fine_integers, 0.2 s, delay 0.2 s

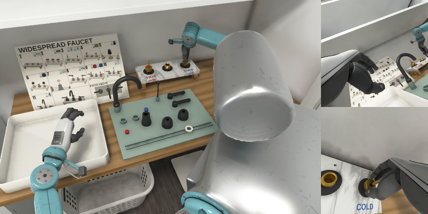R 544 -536 101, 0 0 -100, 43 -90 0, 31, tips 14 25 124, 22 69 125, 4 72 126. L 588 109 148, 35 -78 -52, -37 39 -84, 40, tips 15 -19 124, 21 -75 125, 4 -74 125. Base. Camera 80 375 709, 40 -60 -69, -82 -57 2
54372,-53597,10143,30595,6929,-9,3110,1374,2453,12416,2228,6884,12522,446,7244,12563,58822,10883,14799,-7829,25139,-14769,4024,1496,-1921,12449,2108,-7462,12523,427,-7430,12510,0,0,0

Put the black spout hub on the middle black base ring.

53977,-50209,16800,29994,9204,33,4436,1426,1753,12417,2132,7536,12522,443,7621,12569,58792,10878,14799,-7826,25137,-14773,4043,1450,-1870,12417,2105,-7468,12520,425,-7472,12515,5,4,2
